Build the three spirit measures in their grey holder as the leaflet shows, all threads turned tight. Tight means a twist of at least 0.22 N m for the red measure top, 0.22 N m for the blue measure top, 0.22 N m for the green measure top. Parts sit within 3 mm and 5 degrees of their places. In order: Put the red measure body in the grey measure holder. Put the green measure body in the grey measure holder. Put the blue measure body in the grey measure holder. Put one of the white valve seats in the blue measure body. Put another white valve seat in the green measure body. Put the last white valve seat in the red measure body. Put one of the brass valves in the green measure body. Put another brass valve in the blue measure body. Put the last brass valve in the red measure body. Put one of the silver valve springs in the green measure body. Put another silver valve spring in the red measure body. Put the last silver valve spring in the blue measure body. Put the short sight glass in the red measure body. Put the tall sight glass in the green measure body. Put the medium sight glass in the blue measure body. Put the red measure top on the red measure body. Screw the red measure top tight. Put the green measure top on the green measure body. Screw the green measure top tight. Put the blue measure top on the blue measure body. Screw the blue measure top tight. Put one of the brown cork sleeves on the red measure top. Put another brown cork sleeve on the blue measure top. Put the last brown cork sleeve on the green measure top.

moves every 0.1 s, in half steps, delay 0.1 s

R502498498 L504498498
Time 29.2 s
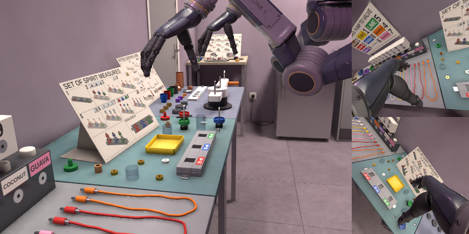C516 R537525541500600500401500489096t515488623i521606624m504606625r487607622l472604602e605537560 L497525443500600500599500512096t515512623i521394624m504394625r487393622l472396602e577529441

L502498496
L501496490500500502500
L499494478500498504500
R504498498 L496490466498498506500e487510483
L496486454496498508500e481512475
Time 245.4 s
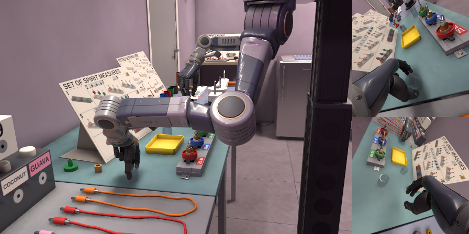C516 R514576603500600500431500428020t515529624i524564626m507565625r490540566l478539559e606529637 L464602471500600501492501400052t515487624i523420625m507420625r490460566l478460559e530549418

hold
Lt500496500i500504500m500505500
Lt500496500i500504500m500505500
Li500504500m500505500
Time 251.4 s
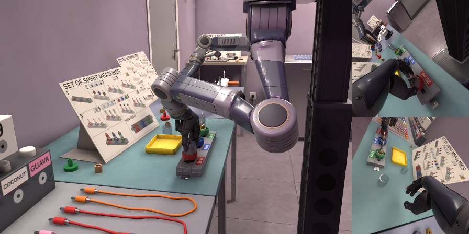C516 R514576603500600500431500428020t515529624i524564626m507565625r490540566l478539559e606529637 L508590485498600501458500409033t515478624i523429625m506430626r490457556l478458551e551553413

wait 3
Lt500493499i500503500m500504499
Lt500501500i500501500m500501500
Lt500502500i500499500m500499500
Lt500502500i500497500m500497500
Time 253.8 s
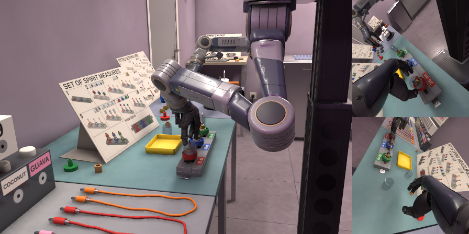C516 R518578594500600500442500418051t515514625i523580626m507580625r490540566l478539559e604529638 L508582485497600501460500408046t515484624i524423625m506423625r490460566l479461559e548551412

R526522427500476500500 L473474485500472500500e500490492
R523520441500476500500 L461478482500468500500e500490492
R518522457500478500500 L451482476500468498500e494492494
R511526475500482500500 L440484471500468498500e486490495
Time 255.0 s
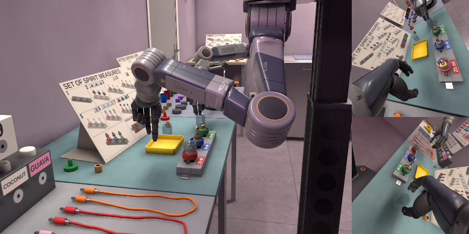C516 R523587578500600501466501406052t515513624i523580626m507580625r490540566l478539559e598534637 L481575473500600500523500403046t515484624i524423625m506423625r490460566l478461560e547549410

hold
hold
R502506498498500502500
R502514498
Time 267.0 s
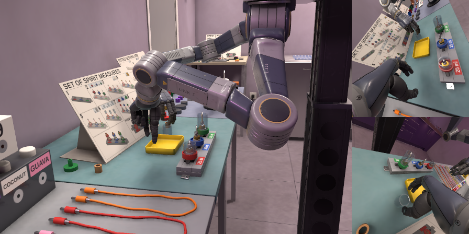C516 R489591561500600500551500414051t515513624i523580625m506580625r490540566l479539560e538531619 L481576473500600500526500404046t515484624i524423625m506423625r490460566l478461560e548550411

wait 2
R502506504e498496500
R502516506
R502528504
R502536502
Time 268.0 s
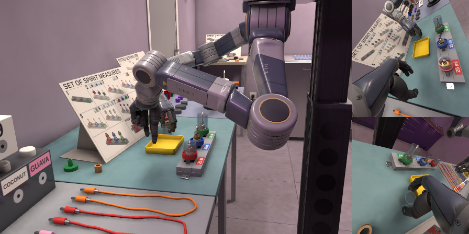C516 R489600562500600500551500414051t515513624i523580625m506580625r490540566l479539560e538535617 L481576473500600500526500404046t515484624i524423625m506423625r490460566l478461560e548550411

R502504500
hold
Rt500505500i500496500m500496500
Rt500506500i500495500m500495500
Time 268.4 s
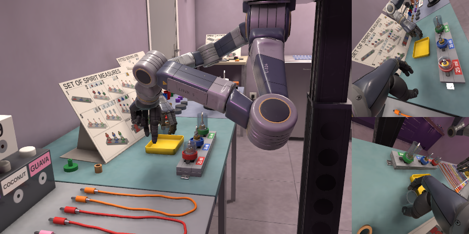C516 R489602562500600500550500414051t515513624i523580625m506580625r490540566l479539560e538536617 L481576473500600500526500404046t515484624i524423625m506423625r490460566l478461560e548550411

Rm500495500
Rt500505500i500495500m500495500
Rt500504500i500495500m500495500
Rt500504500i500495500m500495500
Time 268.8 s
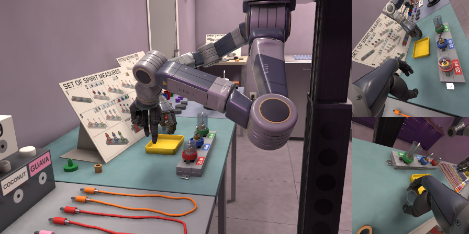C516 R489602562500600500550500414037t515520625i523573625m506573625r490540566l479539560e538535617 L481576473500600500526500404046t515484624i524423625m506423625r490460566l478461560e548550411

Rt500504500i500495500m500495500
Rt500501500i500499500m500499500
Rt500506499i500498499m500498499r500500499l500500499
Rt501512497i500496498m500496498r500500497l500500497
Rt501516496i499493498m500494497l501500497
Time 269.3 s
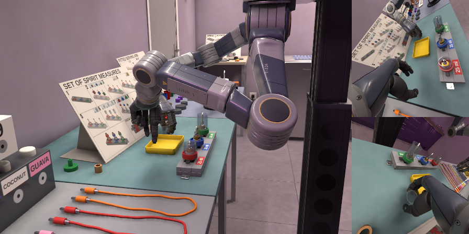C516 R489602562500600500550500414035t515521625i524571625m506571625r490540565l478539559e538535617 L481576473500600500526500404046t515484624i524423625m506423625r490460566l478461560e548550411

R502494502t501514497r500500497
R502486502i499492499m500493498r500500497l501501497
R502478500e496486506
R502474500r500500497
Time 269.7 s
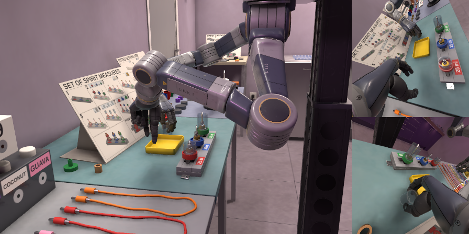C516 R489600562500600500551500414033t515523624i524571625m506571625r490540562l479540556e538535617 L481576473500600500526500404046t515484624i524423625m506423625r490460566l478461560e548550411

R502474500t501514497r500500497l500500498
R502476502
R504486502
Rr500501498l500501498
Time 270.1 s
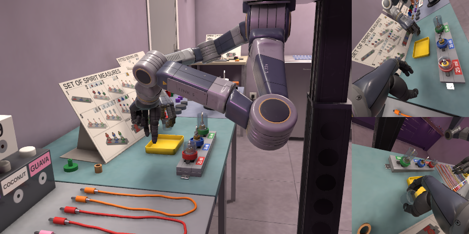C516 R489595562500600500550500414033t515523624i524571625m506571625r490540558l479540553e538532619 L481576473500600500526500404046t515484624i524423625m506423625r490460566l478461560e548550411

R502498500
hold
Rr499501499l500501499
hold
R506494494
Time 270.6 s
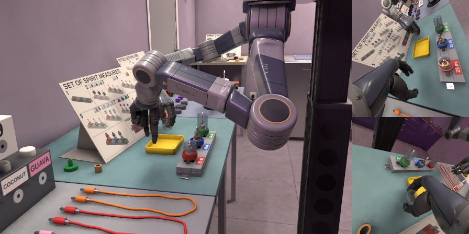C516 R489594562500600500550500414033t515523624i524571625m506571625r490541557l478542551e538532619 L481576473500600500526500404046t515484624i524423625m506423625r490460566l478461560e548550411

R513484479r500502499
R522474463500502502500
R531468446500506502500e500494504
R538464430498508500500e496492500
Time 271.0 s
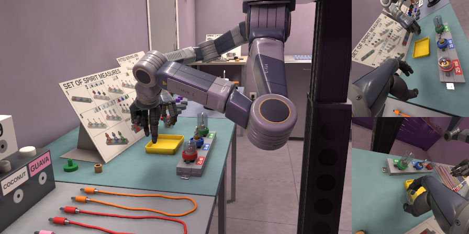C516 R492591556499600500549501413033t515523624i524571625m506571625r490543556l478542551e538531620 L481576473500600500526500404046t515484624i524423625m506423625r490460566l478461560e548550411

R544460420498508500500
R546458416500510500500
R546456416500512500500
R548458415498514500500e479490483
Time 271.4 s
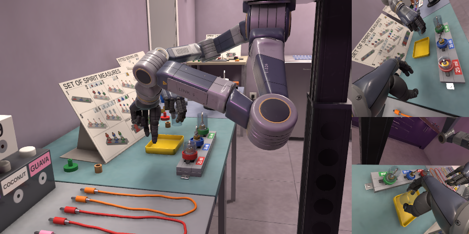C516 R501582538499600500543501410033t515523624i524571625m506571625r490543556l478542551e535530617 L481576473500600500526500404046t515484624i524423625m506423625r490460566l478461560e548550411

R550462417498516500500e477488481
R548470423500516500500e477490477
R543478434500514500500e477492475
R535490448498512500500e483498479
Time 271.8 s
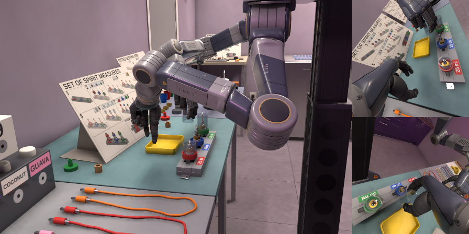C516 R510575521499600500534501406033t515523624i524571625m506571625r490543556l478542551e531528614 L481576473500600500526500404046t515484624i524423625m506423625r490460566l478461560e548550411

R524504465498508500500
R515524481498504500500
R508542496
R504546502
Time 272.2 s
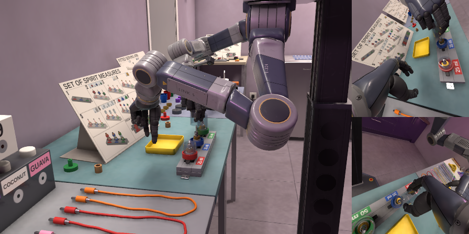C516 R515576513499600500527500404033t515523624i524571625m506571625r490543556l478542551e529529610 L481576473500600500526500404046t515484624i524423625m506423625r490460566l478461560e548550411

R502540502500500500500
R502530502e504510498
R502520502
R500510502
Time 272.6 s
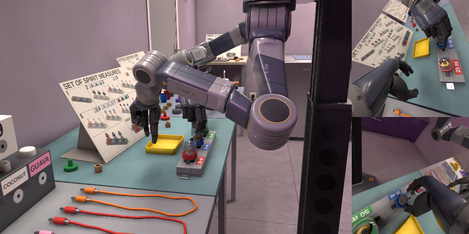C516 R515586513500600500527500404033t515523624i524571625m506571625r490543556l478542551e531534610 L481576473500600500526500404046t515484624i524423625m506423625r490460566l478461560e548550411

R502504502
R504502502
hold
R502500500
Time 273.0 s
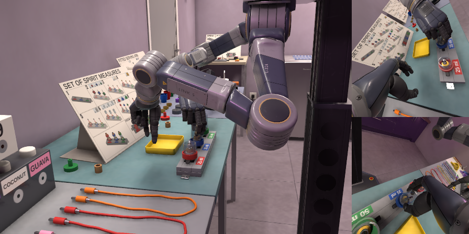C516 R515587513499600500527500404033t515523624i524571625m506571625r490543556l478542551e531534610 L481576473500600500526500404046t515484624i524423625m506423625r490460566l478461560e548550411

hold
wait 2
R502500502
hold
R502502504
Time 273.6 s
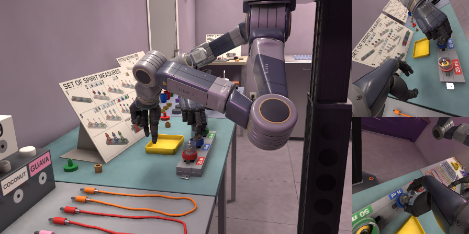C516 R515587513499600500527500404033t515523624i524571625m506571625r490543556l478542551e531534609 L481576473500600500526500404046t515484624i524423625m506423625r490460566l478461560e548550411

R502504502
R502506502
R502504502
R502504502
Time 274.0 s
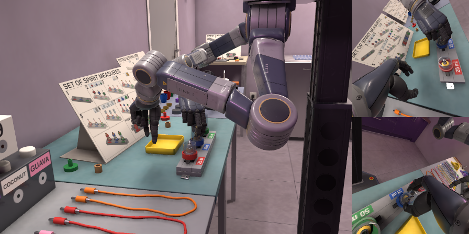C516 R515588513500600500527500404033t515523624i524571625m506571625r490543556l478542551e531535609 L481576473500600500526500404046t515484624i524423625m506423625r490460566l478461560e548550411

hold
R502502500
R502504500
R502504502
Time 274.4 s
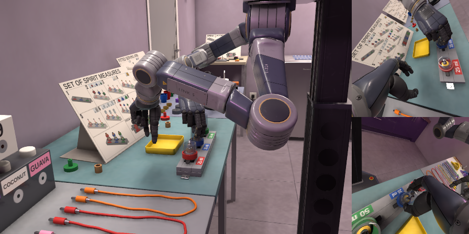C516 R515589513499600500527500404033t515523624i524571625m506571625r490543556l478542551e532535609 L481576473500600500526500404046t515484624i524423625m506423625r490460566l478461560e548550411

R502502502
hold
hold
Rt502510498i499494499m500495499
Rt501504500i500498500m500498500
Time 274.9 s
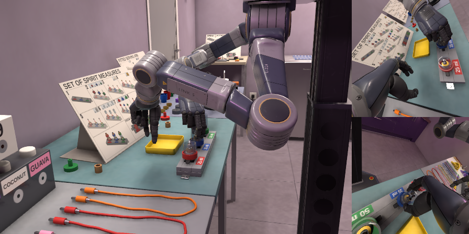C516 R515590513499600500527500404033t515523624i524571625m506571625r490543556l478542551e532536609 L481576473500600500526500404046t515484624i524423625m506423625r490460566l478461560e548550411

Rt500499500i500501500m500501500
Rt499498500i500502500m500502500
Rt499497500i500503500m500504500
Rt500496500i500504500m500504500
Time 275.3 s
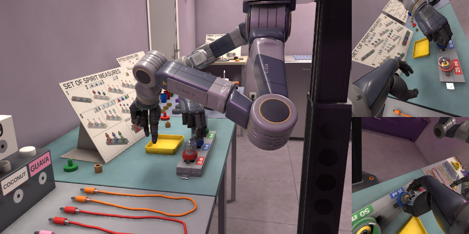C516 R515590513499600500527500404038t515520624i524573626m507573625r490543556l478542551e532536609 L481576473500600500526500404046t515484624i524423625m506423625r490460566l478461560e548550411

Rt500496500i500504500m500504500r500498504l501498502
Rl500499503
Rr500498507l501498506
Rr500500504l500499504
